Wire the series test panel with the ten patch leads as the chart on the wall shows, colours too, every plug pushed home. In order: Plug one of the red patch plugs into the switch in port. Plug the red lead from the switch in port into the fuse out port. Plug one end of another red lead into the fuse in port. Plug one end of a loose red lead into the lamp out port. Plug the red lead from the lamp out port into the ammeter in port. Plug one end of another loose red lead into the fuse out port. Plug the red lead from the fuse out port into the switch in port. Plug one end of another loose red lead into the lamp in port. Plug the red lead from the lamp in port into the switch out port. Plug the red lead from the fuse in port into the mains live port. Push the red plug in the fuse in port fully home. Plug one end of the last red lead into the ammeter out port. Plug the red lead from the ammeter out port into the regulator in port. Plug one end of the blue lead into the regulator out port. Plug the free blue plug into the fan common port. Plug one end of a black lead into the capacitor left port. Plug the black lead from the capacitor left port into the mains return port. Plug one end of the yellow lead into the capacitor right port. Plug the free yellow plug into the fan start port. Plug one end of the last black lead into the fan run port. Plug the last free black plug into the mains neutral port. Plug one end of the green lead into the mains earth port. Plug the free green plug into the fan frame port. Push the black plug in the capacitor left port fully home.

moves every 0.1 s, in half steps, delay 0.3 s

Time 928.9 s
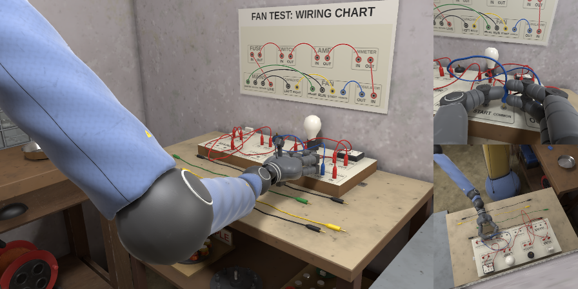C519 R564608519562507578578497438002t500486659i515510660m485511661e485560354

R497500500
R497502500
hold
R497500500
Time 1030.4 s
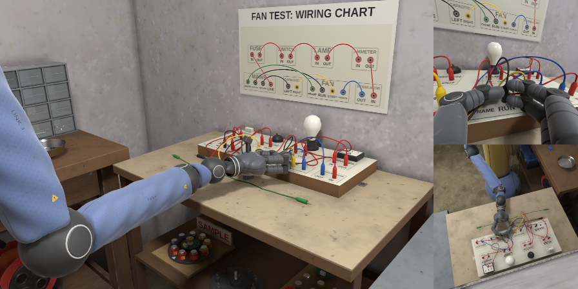C519 R551612533585507553553497415006t500484658i515513659m485513659e430592390

Rm500504501
Rt500501500
hold
hold
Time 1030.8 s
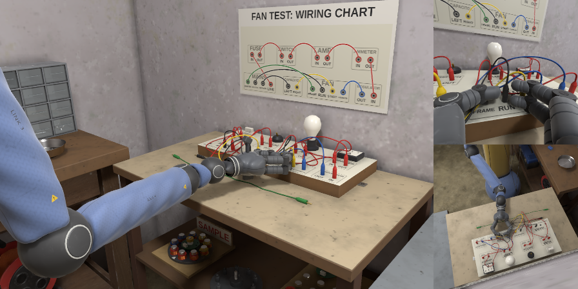C519 R551612533585507553553498415016t500480658i515519660m485519660e430592390

R489498493m500501501
R480496488
R465488480
R453478472498500501500m500499500e478508464
R453474456495502507500m500498499e480506449
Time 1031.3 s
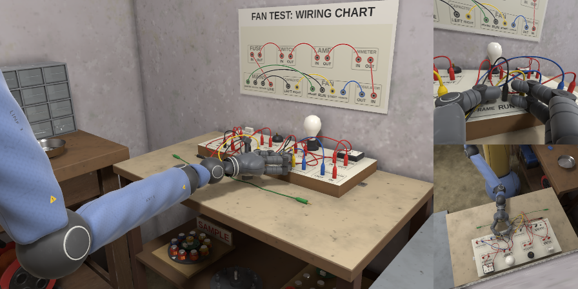C519 R549612531585508553553497415016t500481658i515519660m485521661e429592388

R457470442493502514500t500495500i500504499m500502499
R462466436488500520500t500493500i500506499m500504499
R466458437487496522500t500496500i500504500m500503500
R479448453495486512500t500496500i500505500m500504500e521486417
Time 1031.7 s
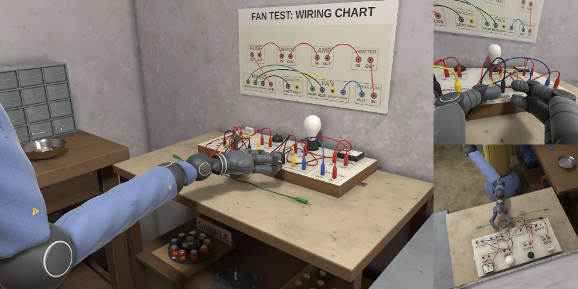C519 R540607522584515552552498415017t500480658i515519660m485520660e423594377

R492444472506474500500e554472400
R504448489515460496500i500502500e582458389
R507456499519450495500e602444388
R503458513519444495500e619432403
